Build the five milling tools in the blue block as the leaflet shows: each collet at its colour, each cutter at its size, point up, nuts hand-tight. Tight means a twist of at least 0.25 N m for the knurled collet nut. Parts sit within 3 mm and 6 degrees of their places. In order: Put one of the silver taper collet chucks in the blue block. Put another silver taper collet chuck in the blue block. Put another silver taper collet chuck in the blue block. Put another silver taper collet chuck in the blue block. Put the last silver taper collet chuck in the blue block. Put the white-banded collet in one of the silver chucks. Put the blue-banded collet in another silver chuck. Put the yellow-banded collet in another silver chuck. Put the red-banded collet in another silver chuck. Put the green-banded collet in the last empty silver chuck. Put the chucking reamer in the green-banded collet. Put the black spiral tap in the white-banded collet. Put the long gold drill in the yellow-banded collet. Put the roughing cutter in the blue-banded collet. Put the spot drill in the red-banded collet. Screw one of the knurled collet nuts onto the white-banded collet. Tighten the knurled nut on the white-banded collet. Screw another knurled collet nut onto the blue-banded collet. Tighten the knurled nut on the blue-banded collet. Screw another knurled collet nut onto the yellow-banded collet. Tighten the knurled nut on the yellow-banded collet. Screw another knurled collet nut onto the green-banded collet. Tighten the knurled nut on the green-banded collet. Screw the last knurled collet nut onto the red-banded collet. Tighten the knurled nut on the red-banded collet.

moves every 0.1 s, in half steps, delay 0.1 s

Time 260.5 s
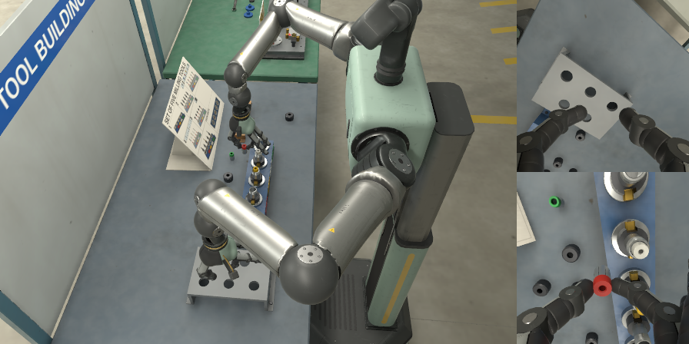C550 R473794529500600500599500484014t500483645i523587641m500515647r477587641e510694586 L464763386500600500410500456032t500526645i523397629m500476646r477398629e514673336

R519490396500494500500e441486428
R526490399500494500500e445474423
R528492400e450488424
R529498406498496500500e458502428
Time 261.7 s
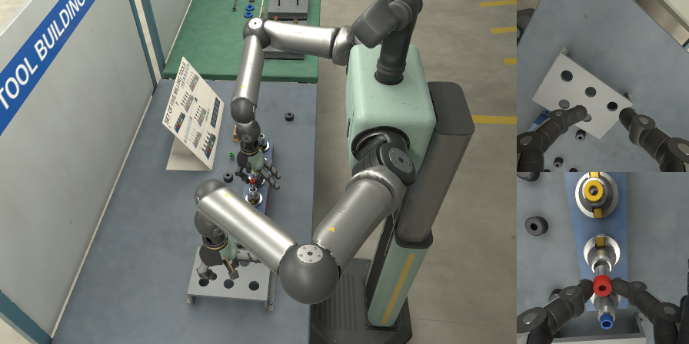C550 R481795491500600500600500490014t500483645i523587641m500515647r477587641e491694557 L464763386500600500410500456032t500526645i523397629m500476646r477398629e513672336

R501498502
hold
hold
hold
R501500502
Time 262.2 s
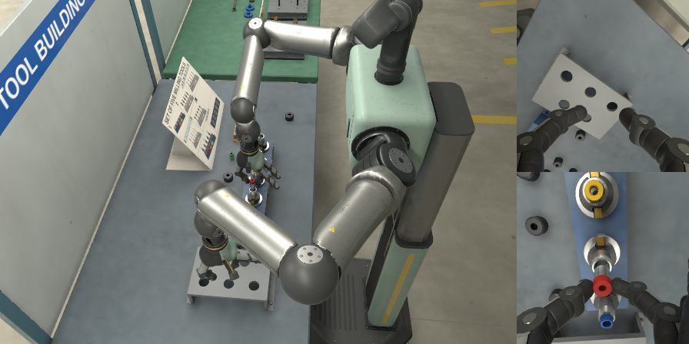C550 R481795491500600500600500490014t500483645i523587641m500515647r477587641e491694557 L464763386500600500410500456032t500526645i523397629m500476646r477398629e513672336

R501504504
R501508504500500498500
R501510502
R504508501
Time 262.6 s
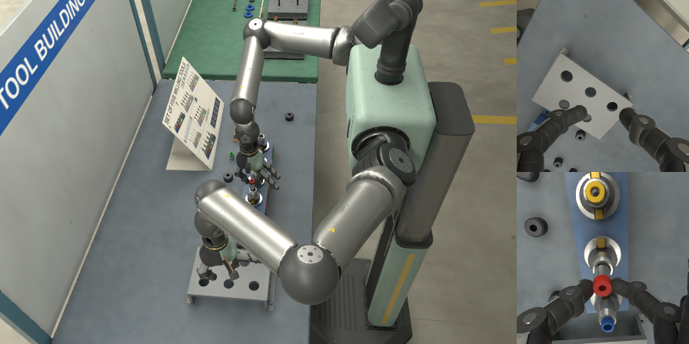C550 R480796491501600500599499490014t500483645i523587641m500515647r477587641e491695557 L464763386500600500410500456032t500526645i523397629m500476646r477398629e513672336

R504506501
R502506500
R501506502
R501504502
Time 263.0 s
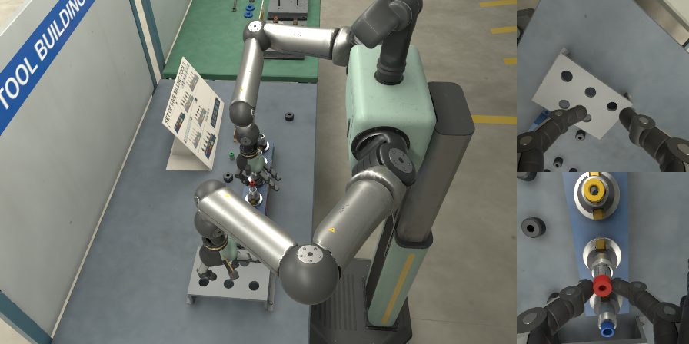C550 R480799491501600500600499490014t500483645i523587641m500515647r477587641e491696557 L464763386500600500410500456032t500526645i523397629m500476646r477398629e513672336

R501504502
R504506501
R504508501
R501510502
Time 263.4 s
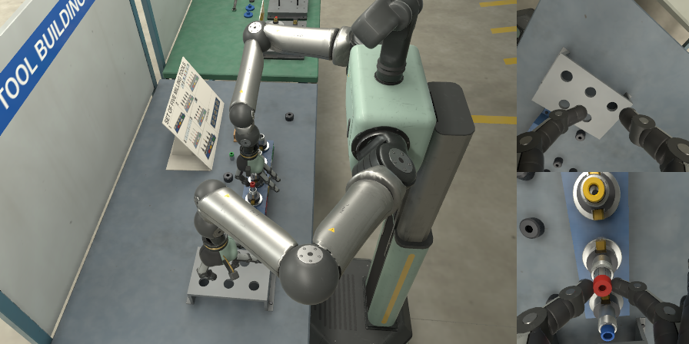C550 R481800491501600500600499490014t500483645i523587641m500515647r477587641e491697557 L464763386500600500410500456032t500526645i523397629m500476646r477398629e513672336

R501510502
R503510503
R503510503
R501510502
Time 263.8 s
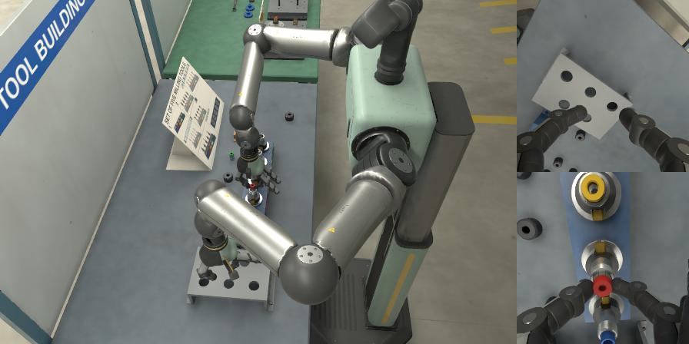C550 R481803491501600500600499490014t500483645i523587641m500515647r477587641e491699556 L464763386500600500410500456032t500526645i523397629m500476646r477398629e513672336

R501510502
R503506503
R503494503
hold
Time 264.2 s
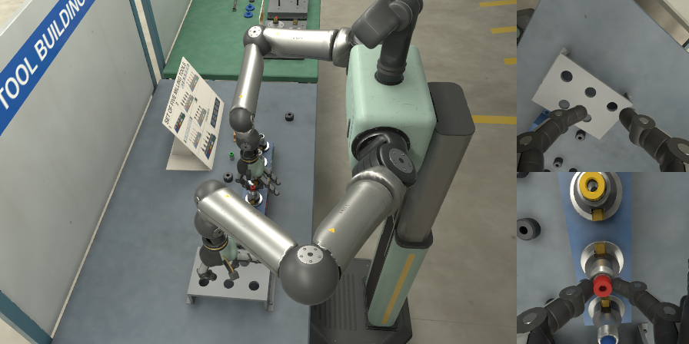C550 R481804491501600500600499490014t500483645i523587641m500515647r477587641e491700556 L464763386500600500410500456032t500526645i523397629m500476646r477398629e513672336

hold
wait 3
Rt500504499m500494498
Rt500499500m500499500r500501500
Rm500501500
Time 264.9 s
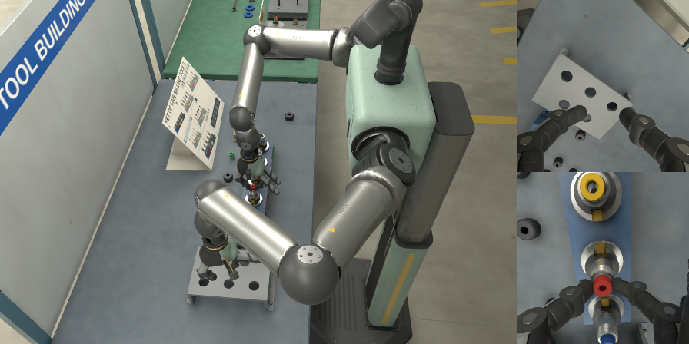C550 R481803491501600500600499490015t500483645i523587641m500515647r477587641e491699556 L464763386500600500410500456032t500526645i523397629m500476646r477398629e513672336

Rt500499500
Rt500499500m500501500
Rt500499500r500499501
Rt500495500i500501499m500505500r500499501
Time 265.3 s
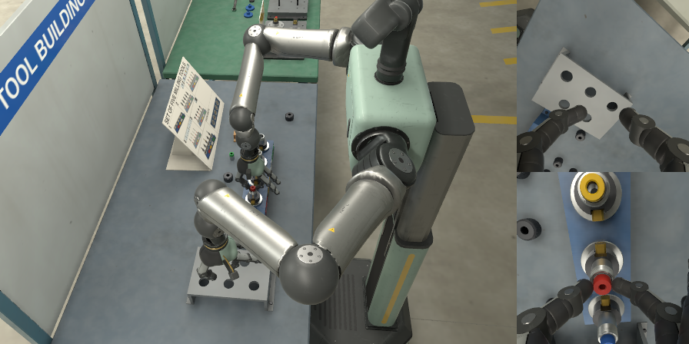C550 R481803491501600500600499490018t500481645i523587641m500517647r477587641e491699556 L464763386500600500410500456032t500526645i523397629m500476646r477398629e513672336

Rt500493500i500508494m500507500r500508495
Rt500494500i500511492r500511492
Ri500510492r500509493
Ri500509493r500505496
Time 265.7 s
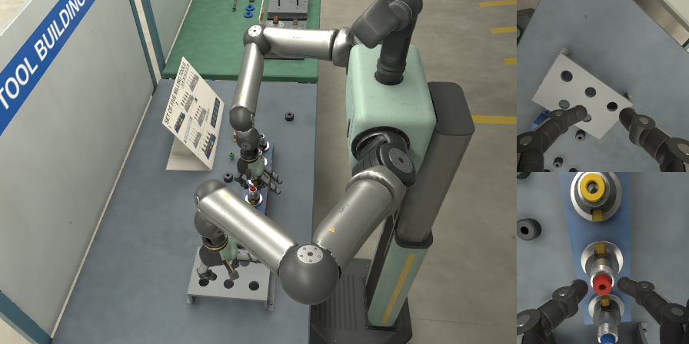C550 R481803491501600500600499490030t500475645i523595636m500523647r477594637e491699556 L464763386500600500410500456032t500526645i523397629m500476646r477398629e513672336

Rr500505495
R501486504r500506494
R500464510500496500500i500501499r500506495
R490456535500486500500
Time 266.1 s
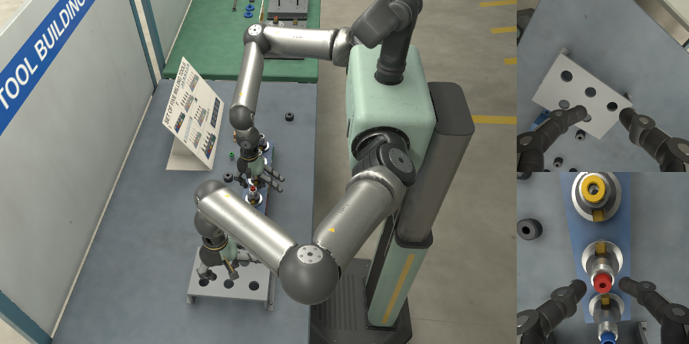C550 R480801492501600500600499490032t500474645i523602630m500524647r477600631e491699557 L464763386500600500410500456032t500526645i523397629m500476646r477398629e513672336

R476468572500472502500
R468484599500462502500i500502498
R466496607500456500500
R466500607500452500500e538478556
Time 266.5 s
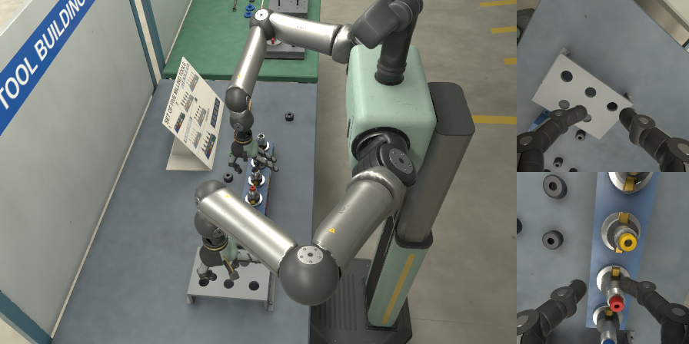C550 R475796507501600500599499513032t500474645i523600631m500524647r477603629e496693568 L464763386500600500410500456032t500526645i523397629m500476646r477398629e513672336

R464500605500448502500i500503497
R465500603501444502500
R465502603501442502500
R467510601500444502500
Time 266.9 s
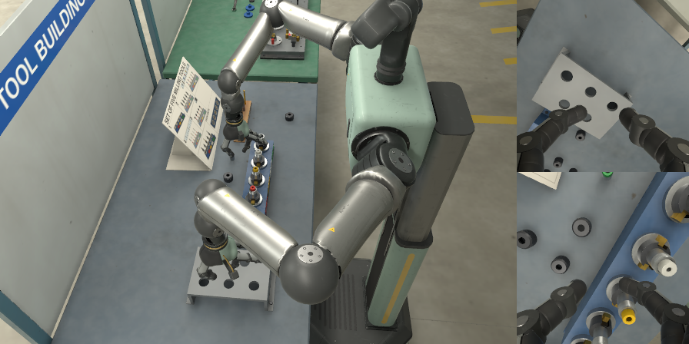C550 R466796530501600500586499550032t500474645i523600631m500524647r477603629e505689580 L464763386500600500410500456032t500526645i523397629m500476646r477398629e514672336

R467520603500446502500
R471538596502448500500e508502510
R473558584502450500500e495516497
R479576563501452502500e493548494
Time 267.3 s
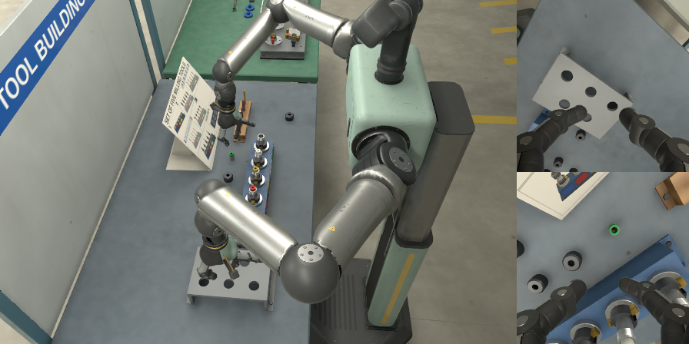C550 R459803551501600500560500580032t500474645i523600631m500524647r477603629e510688585 L464763386500600500410500456032t500526645i523397629m500476646r477398629e513672336

R489592538501458502500e492566490
R497588520501470502500e482556479
R501570506500484502500
R502542500500494502500
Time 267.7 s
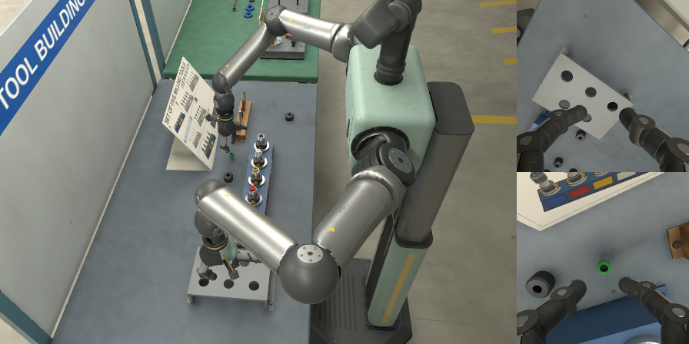C550 R456823558500600500536500593032t500474645i523600631m500524647r477603629e507701582 L464763386500600500410500456032t500526645i523397629m500476646r477398629e514672336

R505518497
hold
hold
hold
